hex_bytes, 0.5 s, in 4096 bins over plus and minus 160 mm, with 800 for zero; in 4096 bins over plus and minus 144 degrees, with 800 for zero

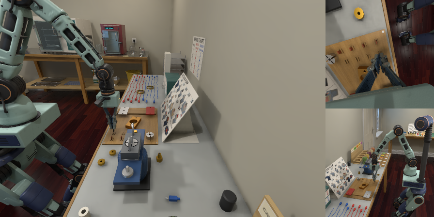R -248 457 657, 0 100 0, -100 0 -4, 3. Base. Camera 514, 2 47 88, 100 -3 0

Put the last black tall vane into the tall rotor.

A186E9374800800800FFF800800800
